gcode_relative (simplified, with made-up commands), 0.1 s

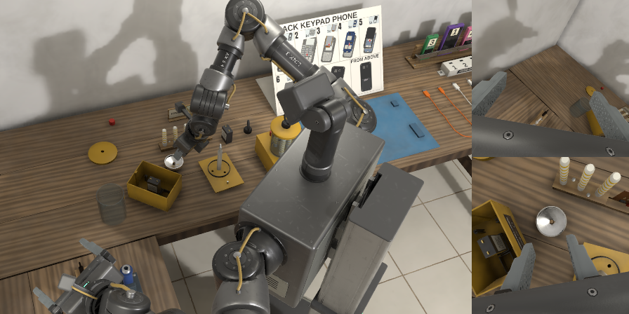R 481 -103 107, 37 -2 -93, -6 -100 0, 42. L 335 471 413, 90 -16 -40, -8 -97 21, 110. Base. Camera -173 770 1405, 31 -56 -77, -84 -55 7

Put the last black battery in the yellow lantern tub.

T1 G91 G1 X-4.0 Y-22.7 Z-1.5 A-0.1 B1.0 C-3.2 S42.4
